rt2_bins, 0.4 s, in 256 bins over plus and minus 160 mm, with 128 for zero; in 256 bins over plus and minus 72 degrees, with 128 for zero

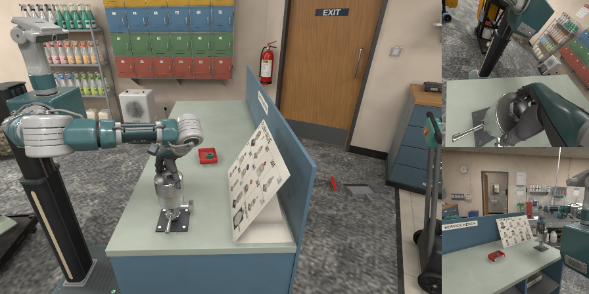R 526 -241 185, -1 -2 -100, -70 72 0, 88, tips 15 -4 125, 21 100 126, 4 98 125, -12 95 122, -27 92 108. Base. Camera 700 -909 648, 0 89 -46, 100 0 -1

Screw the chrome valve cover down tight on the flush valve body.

0 127 128 128 128 128 47 61 128 128 128 128 128 128 128 128 128 128 128 128 128 128 128 128 128 128
